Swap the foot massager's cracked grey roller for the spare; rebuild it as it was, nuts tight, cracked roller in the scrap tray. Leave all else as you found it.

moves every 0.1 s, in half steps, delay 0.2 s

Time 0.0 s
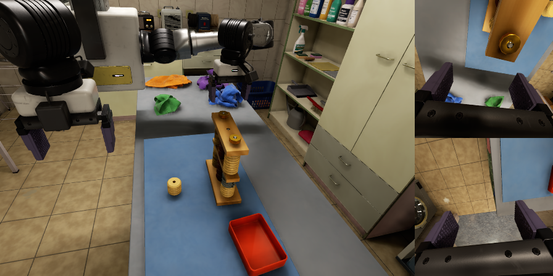C536 R449564325500600500597500525094e378530364 L520577409500600500403500475094e553544483

hold
R498500500
R496500498 L498500496 B500500501
R494500496500502500500 L498500494500502500500 B500500503
R490500497 L495500492 B500500505
R488500497500502500500 L495500490500502500500 B500500507
R484500495500504500500 L493500486500504500500 B500500508
R481500493500504500500 L493500482500504500500 B500500509
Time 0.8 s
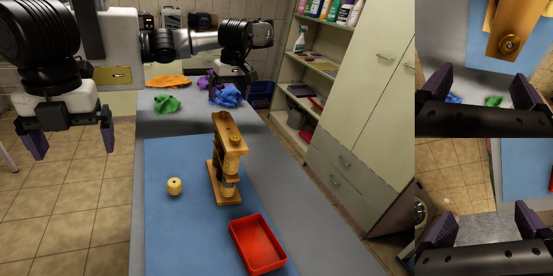C536 R449564324500600500597500525094e378530363 L520577409500600500403500475094e553543483

R477500492500504500500 L491500481500504500500 B500500510
R475498492500504500500 L489500481500504500500 B500500512
R471498490500506500500 L488500479500506500500 B500500513
R469500490500506500500 L488500475500506500500 B500500515
R465502488500506500500 L486500471500506500500 B500500516
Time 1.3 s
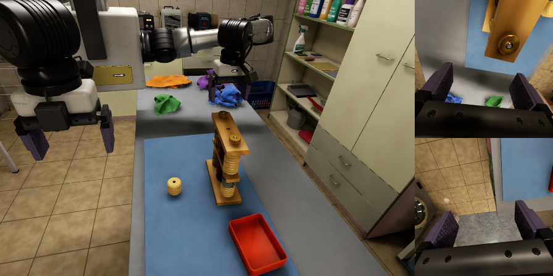C536 R449564324500600500597500525094e376530361 L520577409500600500403500475094e552540484

R463500489500508500500 L484500471500508500500 B500500517
R461500487500508500500 L484498471500508500500 B500500518
R461500487500508500500 L482498467500508500500 B500500520
R457500487500508500500 L482500465500508500500 B500500521
R455500487500508500500 L481500463500508500500e493474462 B500500521
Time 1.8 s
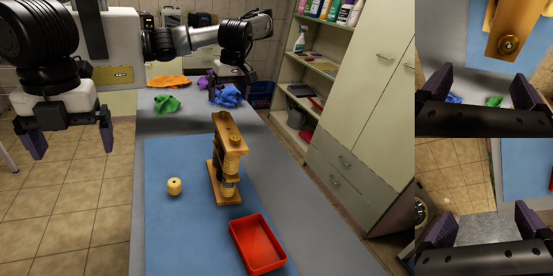C536 R448564324500600500597500524094e374529356 L520577409500600501403501476094e551535485

R453500485500508500500 L479500463498508500500e491474461 B500500522
R453500483500510500500 L479500461498510500500 B500500523
R451500483502510500500 L479500461500510500500 B500500524
R449500484502510500500 L479500459500510500500 B500500524
R447500484500510500500 L477498458500510500500 B500500524
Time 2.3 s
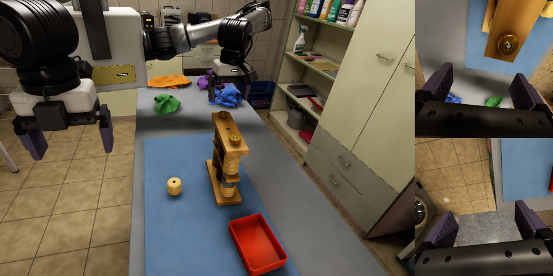C536 R448564324500600499597500525094e372529351 L520577409500600500403500475094e548529486

R449500484500510500500 L477500458500510500500 B500500525
R447500484500510500500 L477500458500510500500 B500500525
R447500484500510500500e449494494 L477500458500510500500 B500500526
R447500484500510502500 L477500458500510500500 B500500526
R447500484500510502500 L477500458500510500500e489484453 B500500526
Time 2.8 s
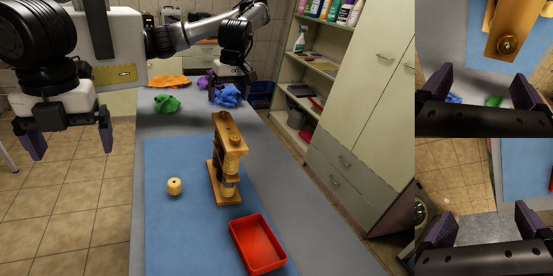C536 R448564324500600500597500525094e370530346 L520577409500600500403500476094e545525486

R447500484500510500500 L477500458500510500500e489484453 B500500526
R445500482500512500500 L477498456498510500500e489486453 B500500525
R447500482500512500500 L477500458500512500500 B500500525
R447500484500510500500 L477500458500512500500 B500500525
R449498484500510500500 L477500459500510500500 B500500525
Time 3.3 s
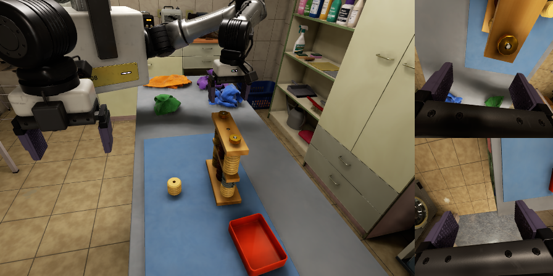C536 R448564324500600500597500524094e369529341 L520577409500600500403500475094e540521487

R449498484500510500500 L479500459500508500500 B500500524
R451500485500510500500 L479500461500508500500 B500500524
R453500485500508500500 L479500461500510500500 B500500523
R455500485500508500500 L479500463498510500500 B500500522
R457500485500508500500 L482500465500508500500 B500500521
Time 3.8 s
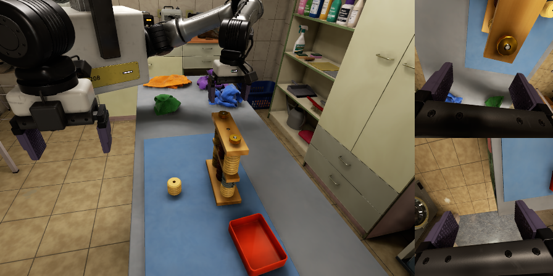C536 R448563324500600500597500524094e368530337 L520577408500600501403500475094e537520488

R459500487500508500500 L482500467500508500500e490492465 B500500520
R461500487500508500500 L484500469500508500500 B500500519
R463500489500508500500 L484500469500508500500 B500500518
R463502489500506500500 L484500471500506500500 B500500517
R467500490500506500500 L486500475500506500500 B500500516
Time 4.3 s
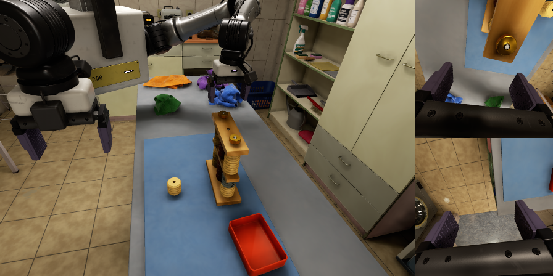C536 R448563324500600500597500524094e368532334 L520577409500600500403500476094e533519488

R471500490500506500500 L488500477500506500500 B500500514
R473500492500506500500 L488500479500506500500 B500500513
R475500492e476496502 L489500481 B500500512
R477500494500504500500 L491500483500504500500 B500500511
R482500495 L493500484 B500500509
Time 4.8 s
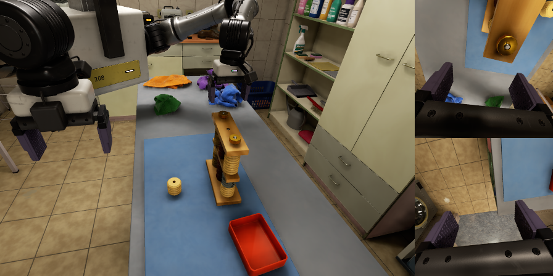C536 R448564324500600500597500524094e368533331 L520577408500600500403500476094e531519488

R486500495500504502500 L495500488500504500500 B500500507
R490498495 L495500490 B500500506
R492500497500502500500 L498500494 B500500504
R494500498 L498500496 B500500503
L498500498
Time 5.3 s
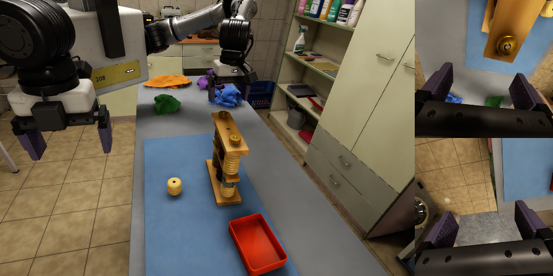C536 R448564324500600500597500524094e368533331 L520577409500600500403500476094e530520489

hold
hold
L500492494500504500460
L497480488500508500460
L496464478500514500460
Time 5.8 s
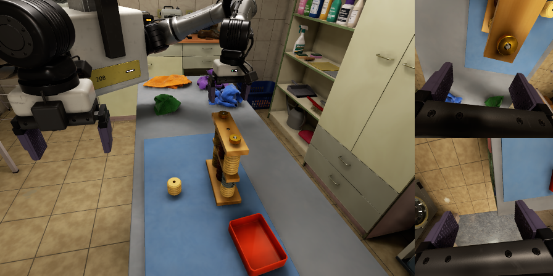C536 R448564324500600500597500525094e368533330 L520577409500600500403500475094e529520489

L496452470498518500500
L496458474498516500460
L497470482500512500463
L499486492
L500496496500502500500
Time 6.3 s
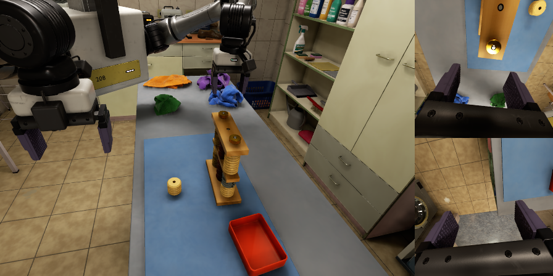C536 R448564324500600499597500525094e368533330 L519568403500600500401500487073e527518485

hold
hold
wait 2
L498508494500504500500
L497520486500508500500
L492536474500514500500e498514474
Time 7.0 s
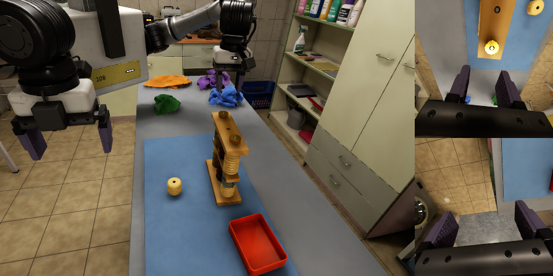C536 R448564324500600500597500525094e368533330 L519567402500600500401500490045e527517483

L490548469500518500500e498520466
L490542473500518500500
L495530480500520500500
L499514490498548500500
L500504498500582500500e506518498
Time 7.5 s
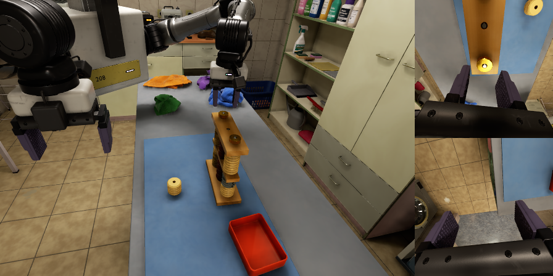C536 R448564324500600500597500525094e368533330 L516576396500600500400500504045e526522477

L500500500500602500500
L498500500500606500500e506516500
L500500500498606500500
L500500500498604498500
L500500502500604500500e506516500
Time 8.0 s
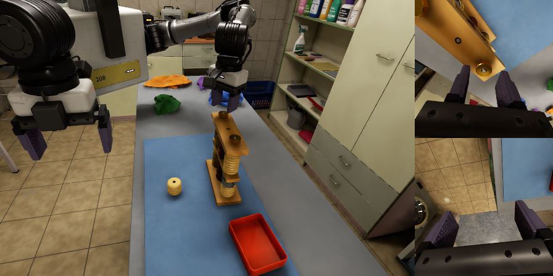C536 R448563324500600500597500525094e368533330 L516577395500600500431500572045e528527476

L500500500500606500500
L502500500500606500500e504512500
L500502500500606500500
L500500500500606500500
L500500500500606500500e504516502
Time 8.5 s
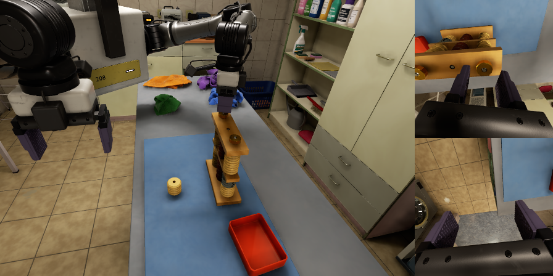C536 R448564324500600500597500525094e368533330 L516577395500600500518500598045e529531476

L500500500498606500500
L500498500498606500500e502508500
L500500500500604500500
L500500500500598498500
L500502500500564500500
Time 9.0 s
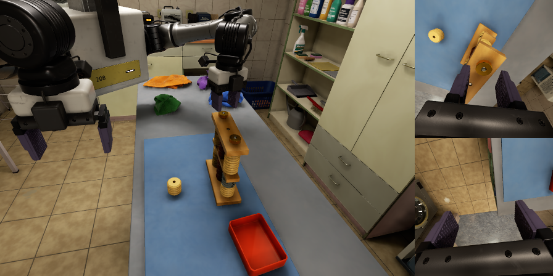C536 R448564324500600500597500525094e368533330 L516577395500600500591500542045e530535476

hold
L500500500500504500500
hold
L498502500
L500516500
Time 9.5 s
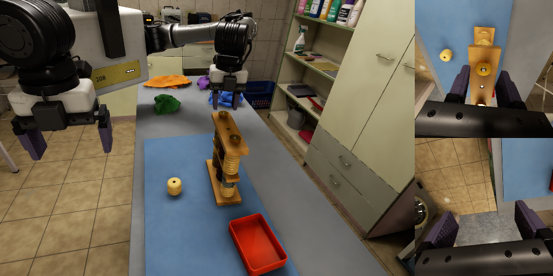C536 R448564324500600500597500525094e368533330 L516577395500600500600500506045e531537475

L500530500e502508502
L500538502
L500534500
L502524500
hold
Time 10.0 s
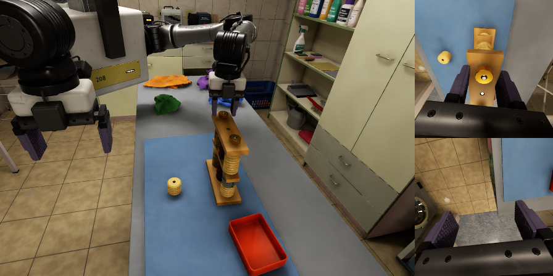C536 R448564324500600500597500525094e368533330 L516583395500600500600500506045e531539476

hold
L500500500500500500460
L500500500500500500460
L500500500500500500460
L500500500500500500460
L500500500500500500467
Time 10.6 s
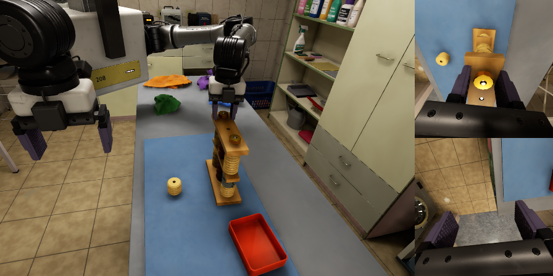C536 R448564324500600500597500525094e368533330 L516585395500600500600500506042e532541476

hold
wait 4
L500500500500482500500
L500500500500466500500
L500500500500472500500
hold
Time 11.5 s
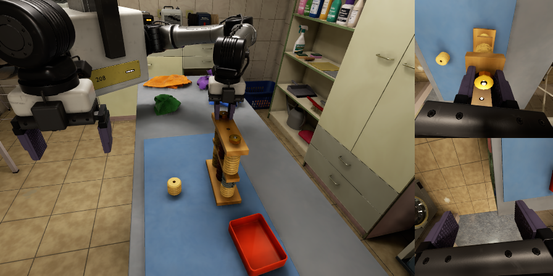C536 R448564324500600500597500525094e368533330 L516585395500600500600500510029e532541476

hold
L500500500500454500500e498488500
L500500500500406500500
L500498500500384500500
L500498500500384500500e498488502
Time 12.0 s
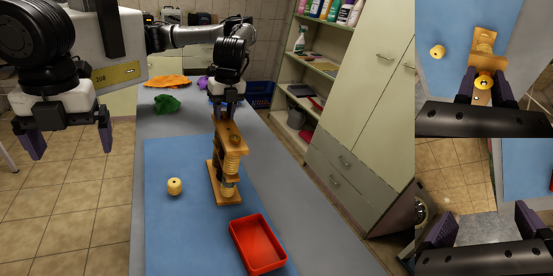C536 R448564324500600500597500525094e368533330 L516585395500600500597500524029e531540476

L500498500500384500500
L500498500500384500500e496482500
L500498500500384500500
L500500500500384500500e496484502
L500500500500384500500
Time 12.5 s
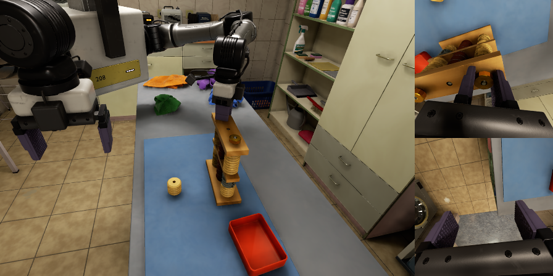C536 R448564324500600500597500525094e368533330 L516585395500600500520500598029e531536476

L500498500500384500500e494480500
L500498500500384500500
L500498500500384500500e494480500
L500498500500384502500
L500498500500384500500e492478499
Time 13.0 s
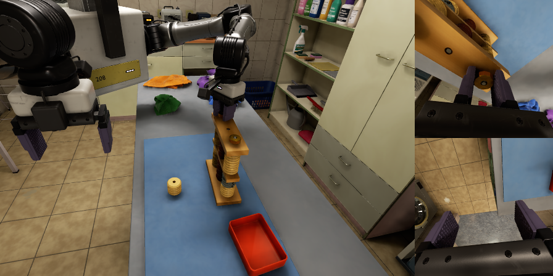C536 R448564324500600500597500525094e368533330 L516585395500600500433500574029e530532476

L500498500500382500500
L500498500500384502500e490476499
L500498500500384500500
L500498500500384500500
L500498500500384502500e490476497
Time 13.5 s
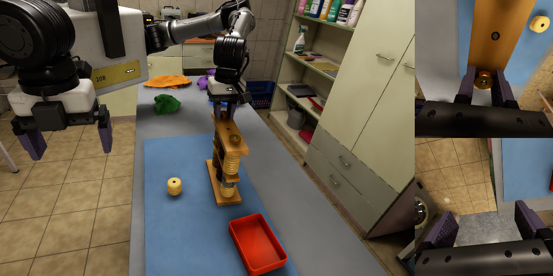C536 R448564324500600500597500525094e368533330 L516585395500600500405500469029e528527475

L500498500500382500500
L500498500500382500500e486472497
L500498500500384500500
L500498500500384500500e484472495
L500498500500384500500
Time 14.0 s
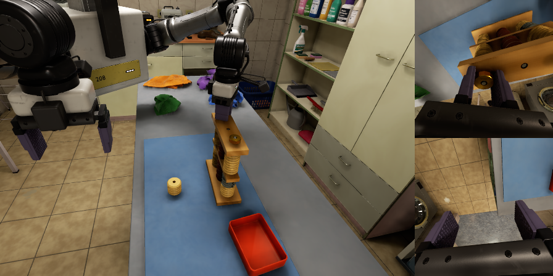C536 R448564324500600500597500525094e368533330 L516585395500600500479500402029e525521475

L500498500500384500500e479468493
L500498500500392500510
L500498500500428500500
L500498500500468500500
hold
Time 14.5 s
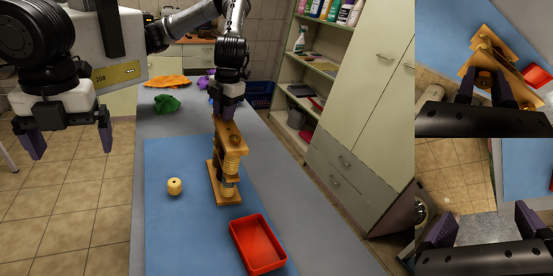C536 R448564324500600500597500525094e368533330 L516585395500600500573500431029e520513473

L500500500
hold
hold
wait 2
L500500500500544500500e506508504
L500500500500588500500
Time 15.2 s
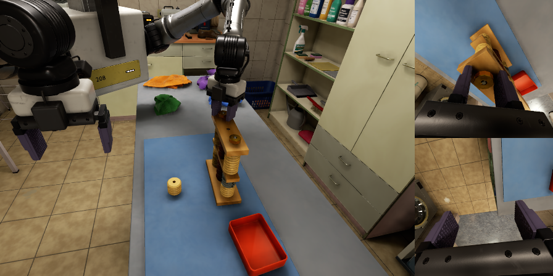C536 R448564324500600500597500525094e368533330 L516585395500600500581500442039e519513473

L500502500500608500500e519526509
L500502500500608500500
L500500500500610500500
L500500500500610500500e514526505
L502500500500610500500
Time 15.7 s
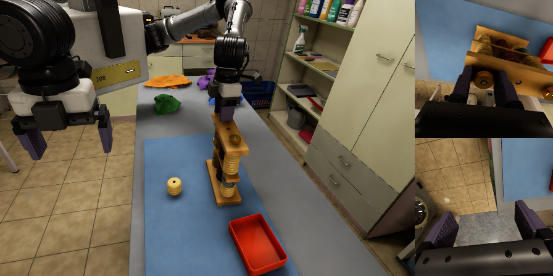C536 R448564324500600500597500525094e368533330 L516585395500600500526500404039e523517474

L500500500500610500500e510520503
L500502500500610500500
L500500500500610500500
L500500500500610500500e510520503
L500500500500610500500
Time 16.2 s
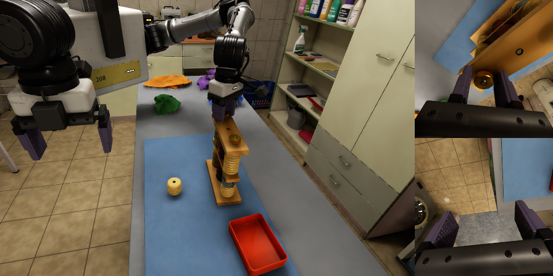C536 R448564324500600500597500525094e368533330 L516585395500600500427500432039e526524475

L500500500500610500500e506516502
L500502500500610500500
L500500500500610500500
L500500500500610500500e506516502
L500498500500610500500
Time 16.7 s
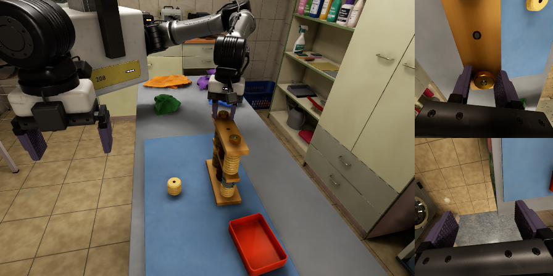C536 R448564324500600500597500525094e368533330 L516585395500600500403500524039e529529476

L500500500500610500500
L500502500500610500500e504514502
L500500500498610500500
L500498500498610500500
L500500500500610500500e504516500
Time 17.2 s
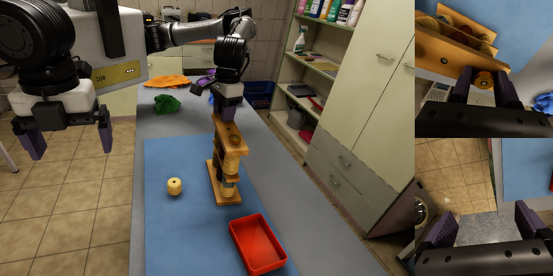C536 R448564324500600500597500525094e368533330 L516585395500600500466500594039e530534476

L500502500500610498500
L500500500500610498500e502508500
L500500500500610500500
L500500500500612500500e502510500
L500502500500610500500
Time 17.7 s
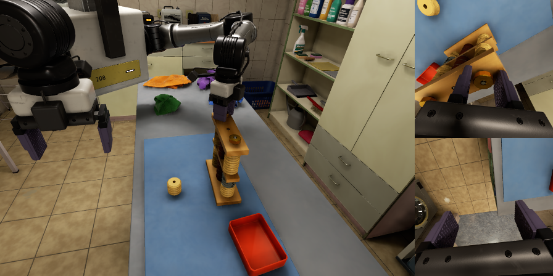C536 R448564324500600500597500525094e368533330 L516585395500600500560500580039e531538476

L500500500500602500461
L500500500500564500500
L500500500
hold
L500500500500490500500e498490500
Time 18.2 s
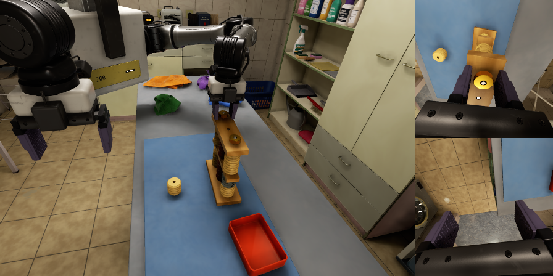C536 R448564324500600500597500525094e368533330 L516585395500600500599500516039e532541476

L500500500500454500500e498488500
L500500500500416500500
L500500500500394500500e498490500
L500500500500386500500
L500500500500384500500e496484500
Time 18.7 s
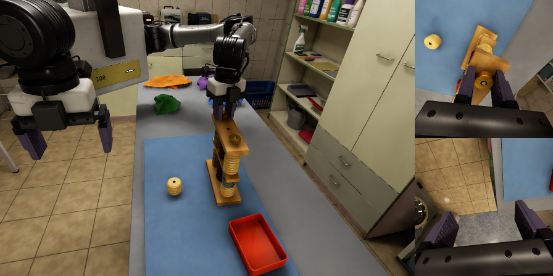C536 R448564324500600500597500525094e368533330 L516585395500600500585500552029e532540476

L502500500500384500500
L502500500500384500500e496484500
L500500500500386500500
L500500500500386500500e496482500
L500500500500386500500
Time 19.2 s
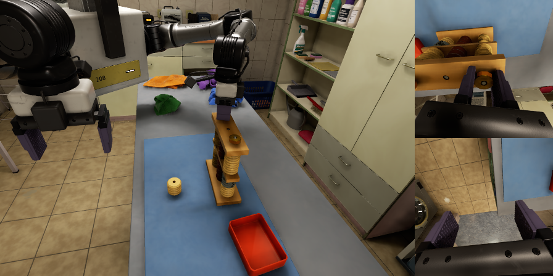C536 R448564324500600500597500525094e368533330 L516585395500600500498500600029e531536476

L500500500500384500500e494480500
L500500500500384500500
L500500500500384500500
L500500500500384500500e494480500
L500500500500384500500
